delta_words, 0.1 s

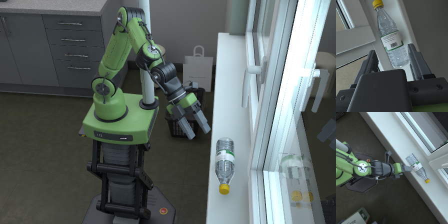R 80 825 897, 50 74 -45, -70 65 30, 58. Camera 2093, -1 64 77, 100 2 0

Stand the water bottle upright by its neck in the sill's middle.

R right 23 down 17 near 44 tipnear 6 ccw 2 tipleft 4
